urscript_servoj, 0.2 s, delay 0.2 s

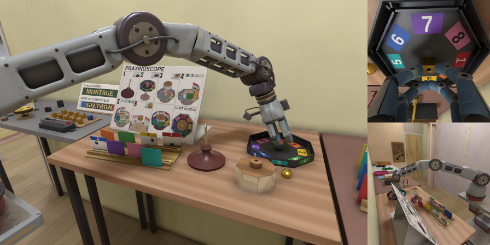R joints 31 69 44 -24 52 -29, 947 -504 37, 8 -42 -91, 98 18 0, 17, tips 18 -16 145, 18 17 145, -18 5 141, -18 -5 141. Torso joints 441. Base. Camera 228 -565 380, 79 49 -37, 51 -86 -5
servoj([0.5439, 1.2037, 0.7695, -0.4140, 0.9113, -0.5092])
rq_move(221)
set_thumb([0.018, -0.016, 0.145])
set_index([0.018, 0.017, 0.145])
set_middle([-0.018, 0.005, 0.141])
set_ring([-0.018, -0.005, 0.141])
set_torso([0.441])
set_base([0.000, 0.000, 0.0000])

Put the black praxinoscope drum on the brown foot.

servoj([0.5435, 1.1692, 0.7891, -0.4084, 0.9237, -0.5211])
rq_move(251)
set_thumb([0.018, 0.014, 0.128])
set_index([0.018, -0.026, 0.118])
set_middle([-0.018, -0.024, 0.121])
set_ring([-0.018, 0.024, 0.121])
